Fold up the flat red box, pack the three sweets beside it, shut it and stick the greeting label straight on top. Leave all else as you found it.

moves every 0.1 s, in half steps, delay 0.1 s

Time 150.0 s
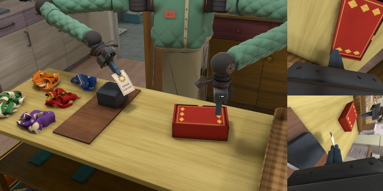C531 R465667566555565447547424456000e352613693 L565679497500600500516500599000e672602563

R591502453499530498500
R593500452500530500500
R595500451500530500500
R597500451498532501500
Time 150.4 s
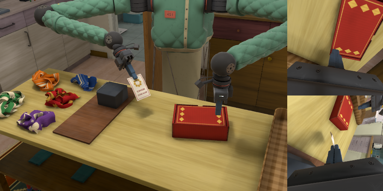C531 R485668556543565437536424446000e358619667 L565679497500600500516500599000e672602563

R594500454498532501500e570542358
R597500453498532501500e583536353
R595500453500530500500e594534359
R594502454500530500500e597538371
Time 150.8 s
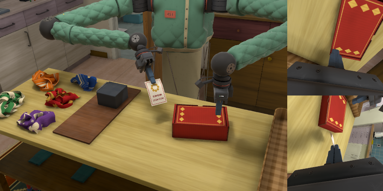C531 R505669545528564428523423440000e372628637 L565679497500600500516500599000e672602563

R591500453500530500500e605512374
R592500455498530501500e612502380
R592500455498528501500
R594502456500530500500
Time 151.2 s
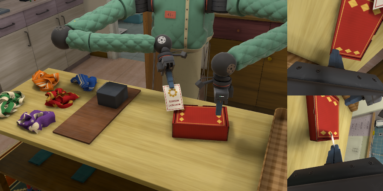C531 R525670534512564424510423437000e394631610 L565679497500600500516500599000e672602563

R592502455500530500500
R590500456500530500500
R582500458500526500500
R574498464498524501500
